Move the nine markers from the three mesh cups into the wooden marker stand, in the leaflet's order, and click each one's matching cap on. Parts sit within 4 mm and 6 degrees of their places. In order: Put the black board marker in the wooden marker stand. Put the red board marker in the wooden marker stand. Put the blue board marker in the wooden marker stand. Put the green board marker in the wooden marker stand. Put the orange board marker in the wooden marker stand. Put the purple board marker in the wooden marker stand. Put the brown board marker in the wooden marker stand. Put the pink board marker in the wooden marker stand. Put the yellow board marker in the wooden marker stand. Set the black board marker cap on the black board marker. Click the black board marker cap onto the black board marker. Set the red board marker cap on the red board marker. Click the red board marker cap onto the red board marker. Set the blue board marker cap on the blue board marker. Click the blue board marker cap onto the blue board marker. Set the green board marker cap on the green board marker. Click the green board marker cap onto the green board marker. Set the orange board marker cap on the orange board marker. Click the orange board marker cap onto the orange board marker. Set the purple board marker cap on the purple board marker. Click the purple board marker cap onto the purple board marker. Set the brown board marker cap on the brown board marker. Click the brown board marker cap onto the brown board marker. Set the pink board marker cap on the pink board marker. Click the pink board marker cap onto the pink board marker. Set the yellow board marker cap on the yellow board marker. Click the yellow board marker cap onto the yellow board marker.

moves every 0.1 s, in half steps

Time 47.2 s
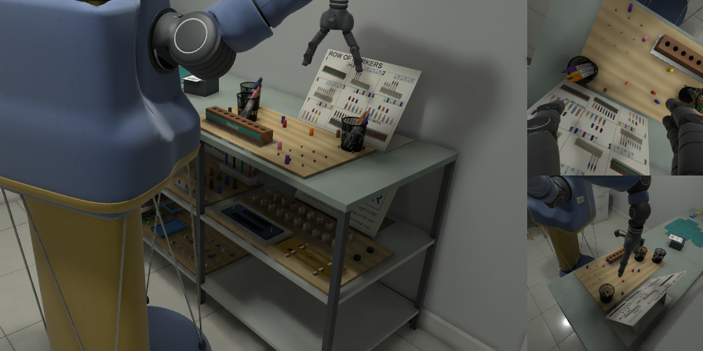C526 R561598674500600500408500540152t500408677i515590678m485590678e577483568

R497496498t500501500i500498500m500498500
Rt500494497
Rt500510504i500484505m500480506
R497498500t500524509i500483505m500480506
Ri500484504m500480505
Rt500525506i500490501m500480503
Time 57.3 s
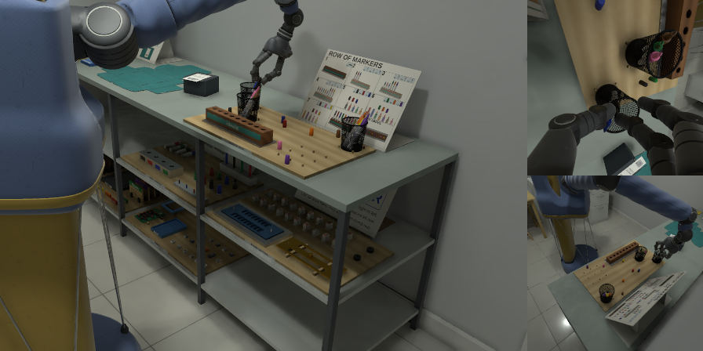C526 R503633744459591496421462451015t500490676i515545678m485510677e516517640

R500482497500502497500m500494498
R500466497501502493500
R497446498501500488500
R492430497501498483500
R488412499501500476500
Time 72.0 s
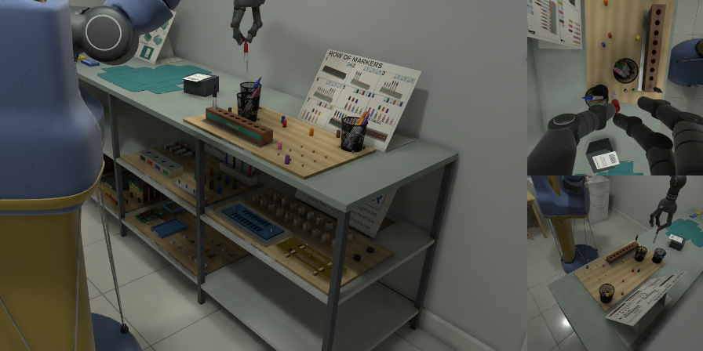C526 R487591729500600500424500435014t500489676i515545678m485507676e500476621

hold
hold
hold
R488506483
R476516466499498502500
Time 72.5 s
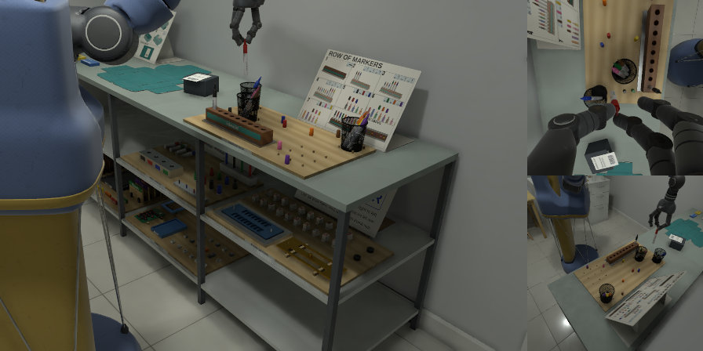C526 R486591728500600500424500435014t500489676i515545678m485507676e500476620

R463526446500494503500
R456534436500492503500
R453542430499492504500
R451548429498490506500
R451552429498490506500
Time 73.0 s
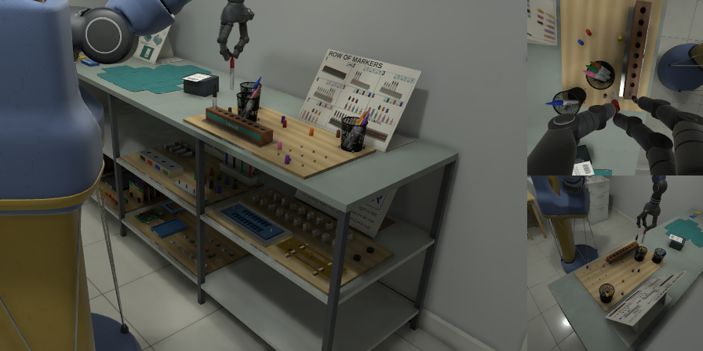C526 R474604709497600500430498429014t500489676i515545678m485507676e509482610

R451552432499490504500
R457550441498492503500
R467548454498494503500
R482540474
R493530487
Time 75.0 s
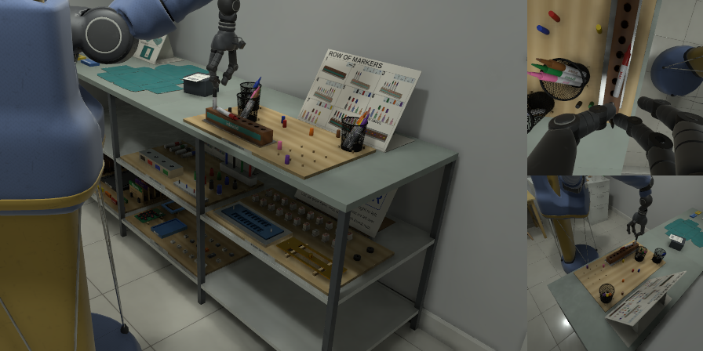C526 R466624698493600498434493426014t500490676i515545678m485508677e518495609

R498524499
R498520499
R497516498
R497508498
hold
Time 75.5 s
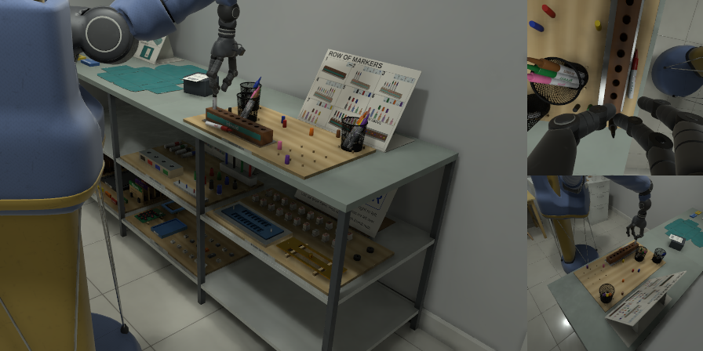C526 R466630698493600498434493426014t500490676i515545678m485508677e519498611

hold
hold
Rt500497500m500503500
Rt500497499
hold
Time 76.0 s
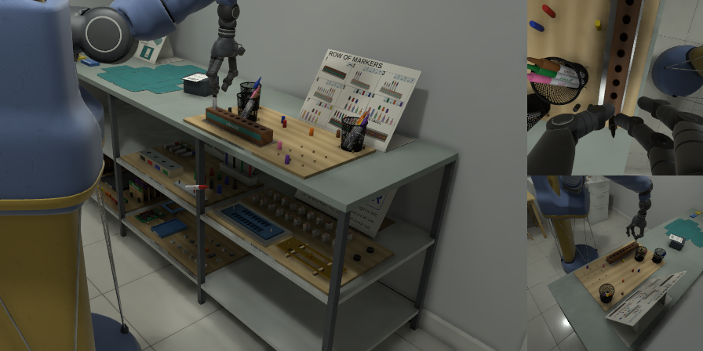C526 R466630698493600498434493426017t500488675i515545678m485510677e519498611

Rt500496500m500503500
Rt500495501m500503500
Rt500494501m500503500
Rt500494501m500504501
Rt500495501m500504501
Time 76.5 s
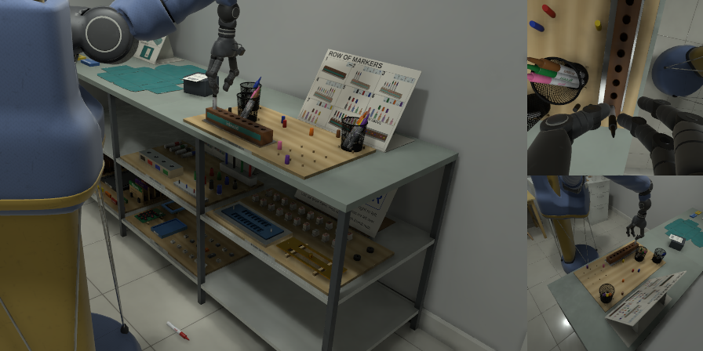C526 R466630698493600498434493426027t500480676i515545678m485515677e519498611

Rm500504501
Rm500504501
Rm500504500
Rm500503500
hold
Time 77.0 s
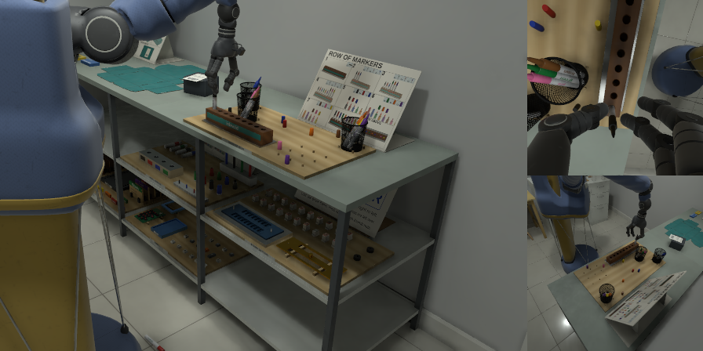C526 R466630698493600498434493426031t500479677i515545678m485520678e519498611

hold
hold
hold
hold
hold
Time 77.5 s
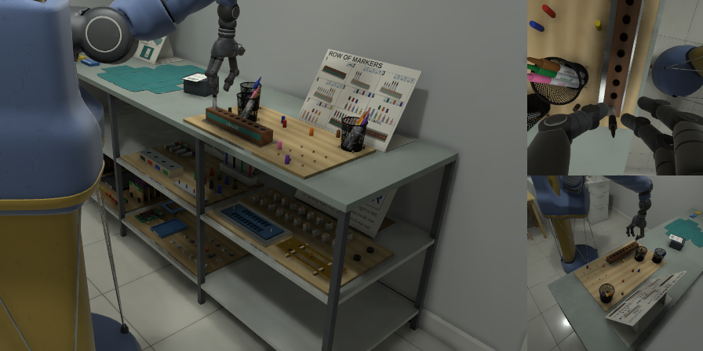C526 R466630698493600498434493426031t500478677i515545678m485520678e519498611

hold
hold
hold
hold
Rt500499500m500501500
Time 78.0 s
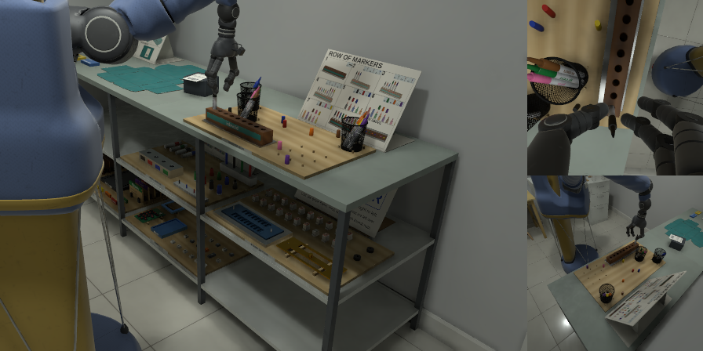C526 R466630698493600498434493426031t500478677i515545678m485520678e519498611

Rt500489504i500507502m500510504
Rt500469507i500518503m500529506
Rt500448504i500534502m500552504
Rt500444497i500534499m500552499
Rt500459494m500538495
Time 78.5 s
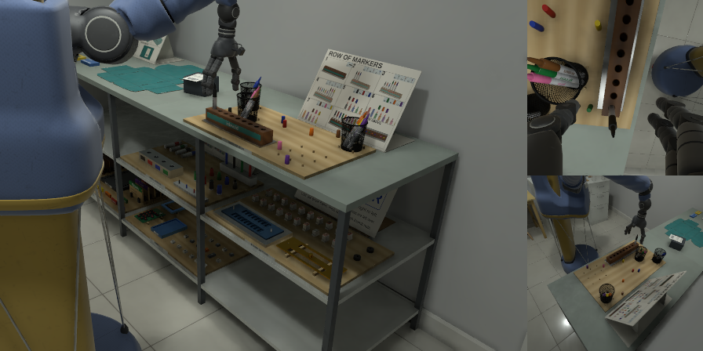C526 R466629698493600498434493426133t500421681i515580681m485574683e519498611

Rt500479494i500515497m500523494
Rt500492497m500512496
hold
R499494494t500503499i500497499m500498499
R504480488t500512500i500488500m500489500
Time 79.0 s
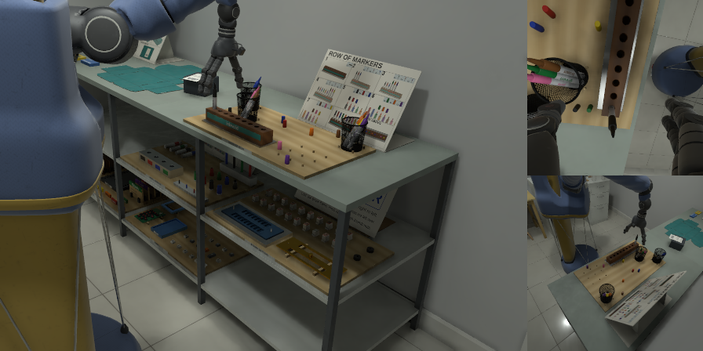C526 R467629697493600498434493426152t500411677i515587678m485587678e519498611

R512466479m500488500e512504469
R522460462500500497500t500510500i500489500m500489500e525520448
R530464448t500508499i500489499m500490499e523514434
R535466441501500496500i500489500m500489500e497468429
R537468435t500506500i500489500m500489500e470424428
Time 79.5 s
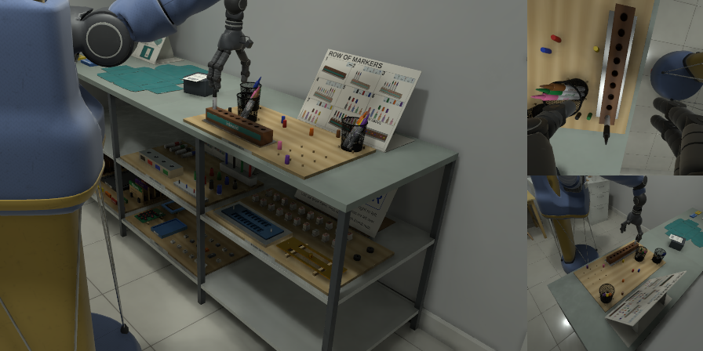C526 R475620686495600499434496425120t500426677i515568678m485568678e523497596

R540468429499502494500t500506500i500488500m500488500e469432423
R542472426t500508500i500489500m500489500e486466413
R548474426501500496500t500508500i500489500m500489500e494482407
R551474421501500496500t500509500i500488500m500488500
R550474420499502494500t500509500i500488497m500488497
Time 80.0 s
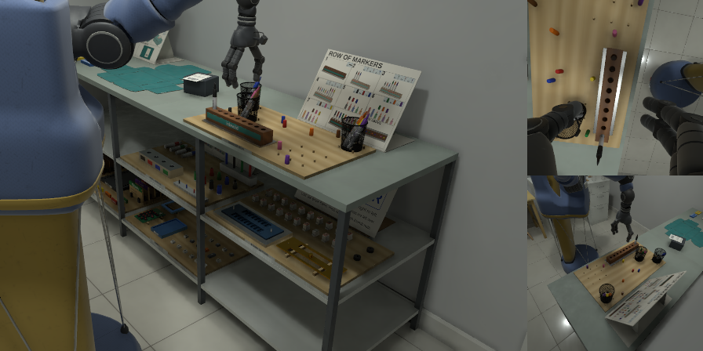C526 R488614667498600500433499426091t500438677i515551678m485551678e518486571

R543478425t500509500i500488492m500488492
R536480437500500497500t500509500i500488486m500488486
R527486452t500509500i500488485m500488485
R517492468t500511495i500489490m500490490
R509496485t500512489i500490495m500490495
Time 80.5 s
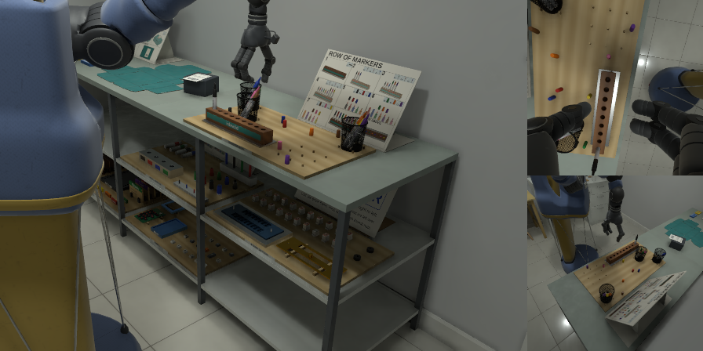C526 R496610654499600501433500426056t500453674i515531661m485532661e514482553

Rt500512485i500492499m500492499
Rt500512487
R497498500500500497500t500510492i500497500m500497500
Rt500507497
Rt500506499
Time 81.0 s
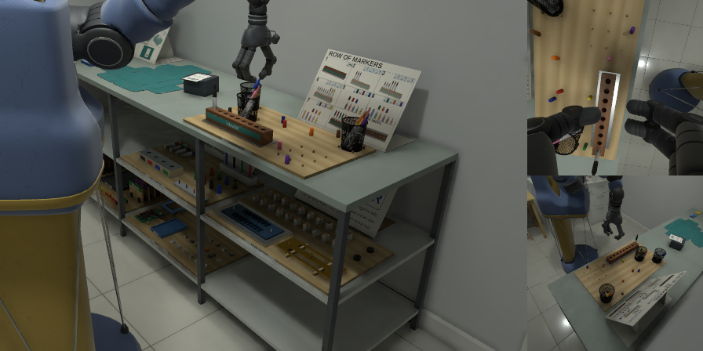C526 R496610654500600500433500426033t500470659i515525660m485525660e514482553

Rt500505500
hold
hold
R497498500
hold
hold
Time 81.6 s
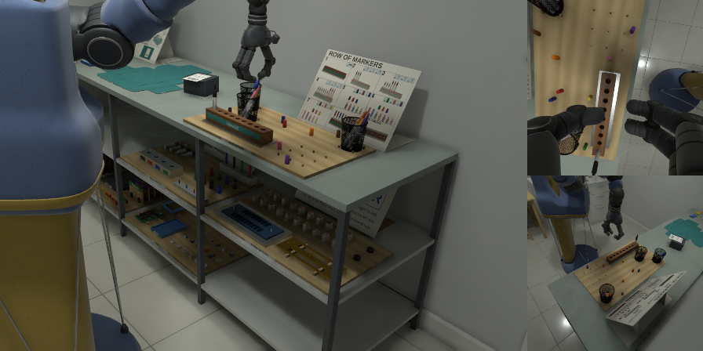C526 R496611654500600500433500426028t500474659i515525660m485525660e514482553

hold
B499502500
B496508500
B493515501
R494492495500500500500 B489523501
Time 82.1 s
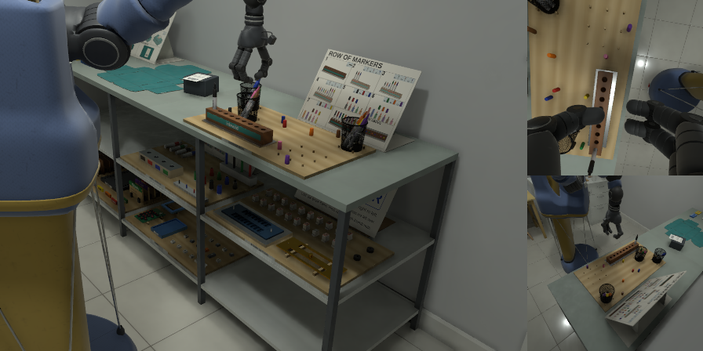C526 R494611653500600500433500426028t500474659i515525660m485525660e511482552

B485531500
R495496496 B481539500
B478545500
B475551500
B473555501
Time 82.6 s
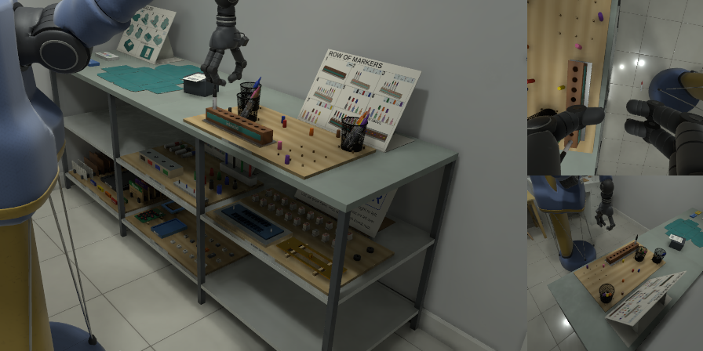C526 R470611638500600500433500426028t500474659i515525660m485525660e490482539

B472559501
B470562500
B469564500
B469564501
B469564501
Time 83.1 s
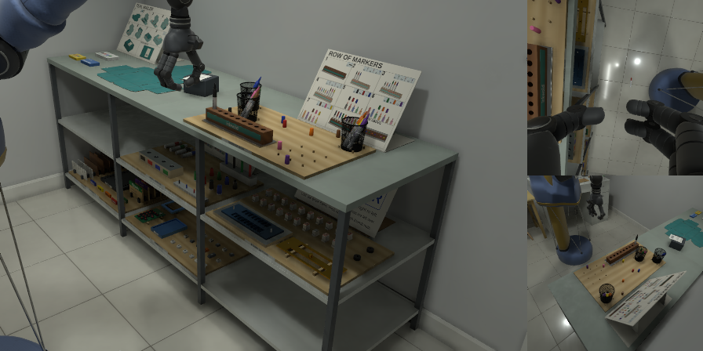C526 R438610620500600500433500426028t500474659i515525660m485525660e460482521

B469563500
B471560500
B473556500
B475551500
B478545500
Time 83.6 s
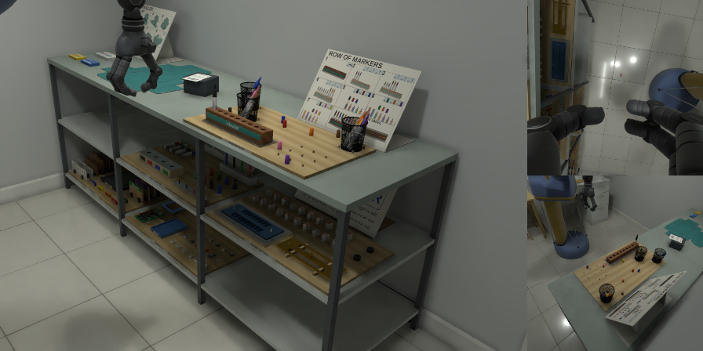C526 R410610602500600500433500426028t500474659i515525660m485525660e430482503

B481539501
B485532501
B488525500
B492517500
B496508500
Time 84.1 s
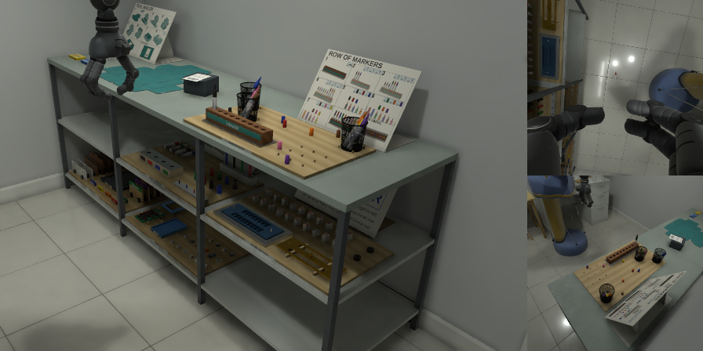C526 R397610594500600500433500426028t500474659i515525660m485525660e416482494

hold
hold
hold
hold
hold
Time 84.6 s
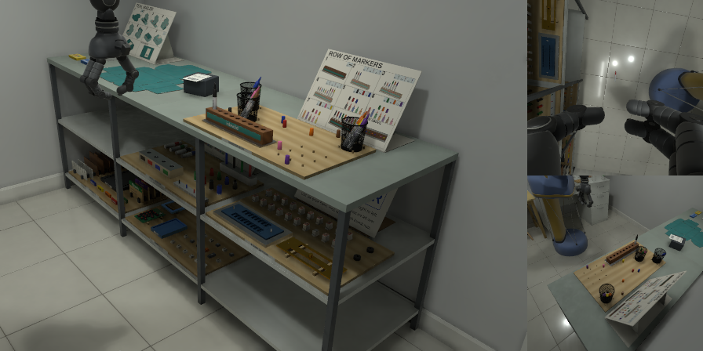C526 R397611594500600500433500426028t500474659i515525660m485525660e415482494

hold
hold
hold
R497498498
R497504498e503510500
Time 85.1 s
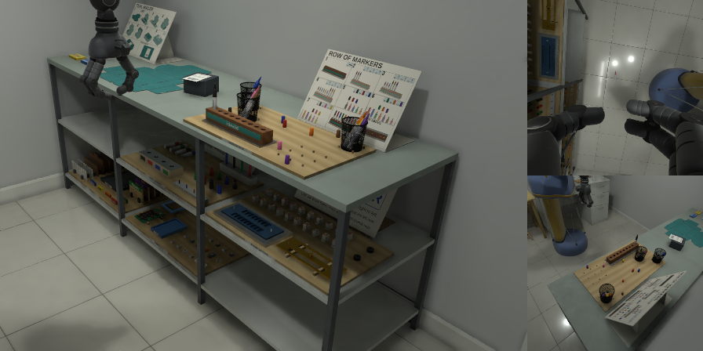C526 R397611594500600500433500426028t500474659i515525660m485525660e415482494

R497510498e503518500
R498518499e503526500
R498524499e503532500
R498530499e503538500
R498536499e503542500
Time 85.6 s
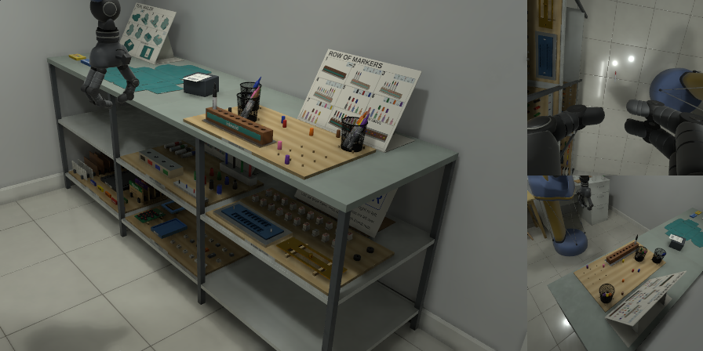C526 R397618595500600500433500426028t500474659i515525660m485525660e415488494

R497542498e504546501
R497548498e508550503
R498548499e508550503
R500540497e503546500
R500538497e501544498
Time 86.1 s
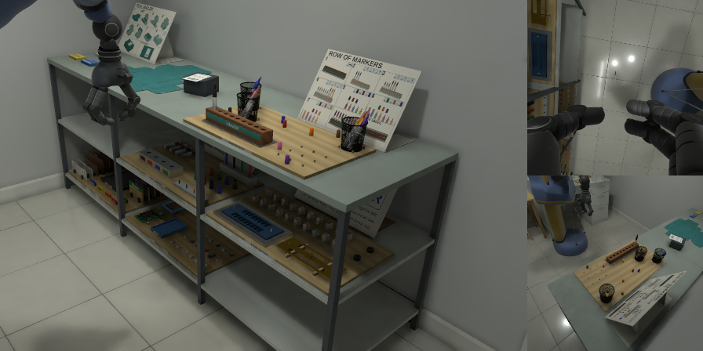C526 R397631594500600500433500426028t500474659i515525660m485525660e416500495

R497538498e503546500
R497538498e504546501
R498534499e503542500
R498534499e502542501
R498538499e502544501
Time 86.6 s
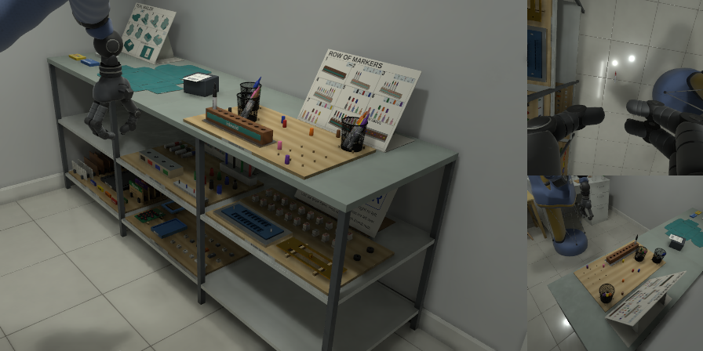C526 R397640594500600500433500426028t500474659i515525660m485525660e416511495

R498538499e503546500
R498538499e503546500
R498538499e503544500
R497538498e503544500
R497536498e503544500
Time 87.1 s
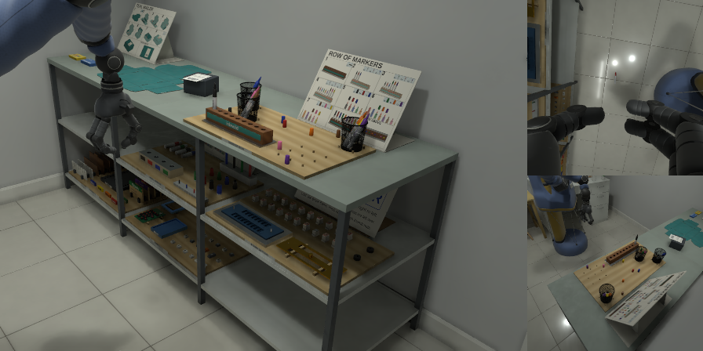C526 R397653594500600500433500426028t500474659i515525660m485525660e416522495

R498536499e503544500
R498536499e503544500
R498538499e503544500
R498538499e503544500
R498536499e503544500
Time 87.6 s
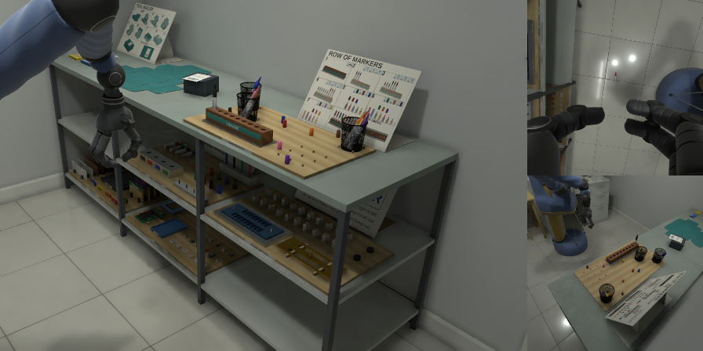C526 R397663594500600500433500426028t500474659i515525660m485525660e416533495

R498536499e503544500
R498540499e504546501
R498540496e503546500
R497538498e503544500
R498536499e502542501
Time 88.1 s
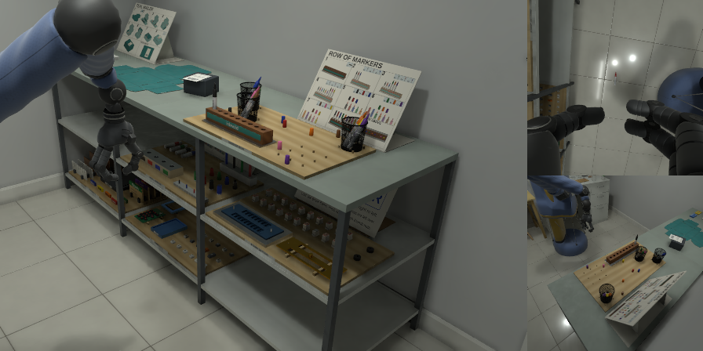C526 R397673594500600500433500426028t500474659i515525660m485525660e416544494

R498536499e502542501
R498538499e503546500
R498540499e503548500
R498540499e503548500
R498538499e503546500
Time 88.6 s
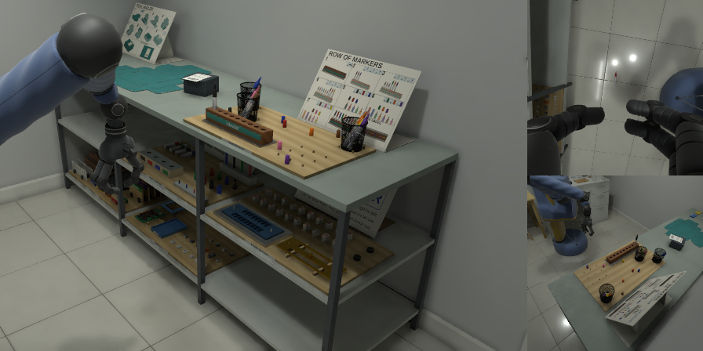C526 R397686594500600500433500426028t500474659i515525660m485525660e416555495

R498538499e503544500
R498540499e504546501
R498538499e503544500
R498540499e503546500
R498540499e503546500
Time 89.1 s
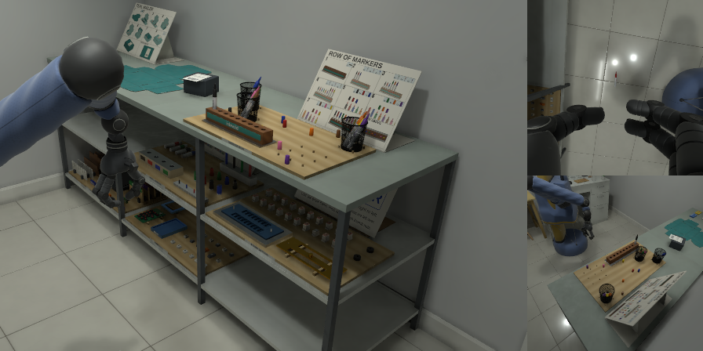C526 R397697594500600500433500426028t500474659i515525660m485525660e416566495

R498540499e503546500
R500538497e503546500
R500538497e503546500
R498534499e501544498
R498528499e497540498
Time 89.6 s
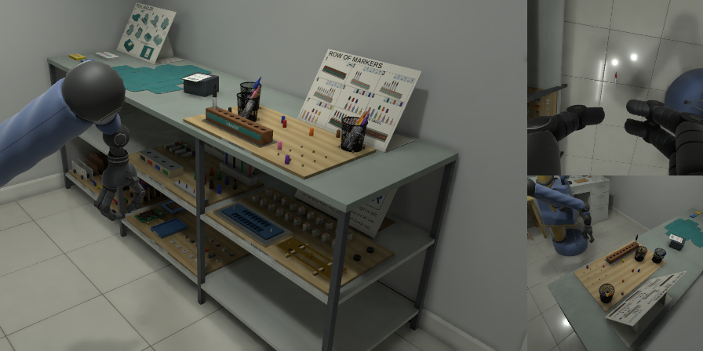C526 R397707594500600500433500426028t500474659i515525660m485525660e416577494

R498520499e498532499
R498514499e503524500
R498508499e504514501
hold
hold
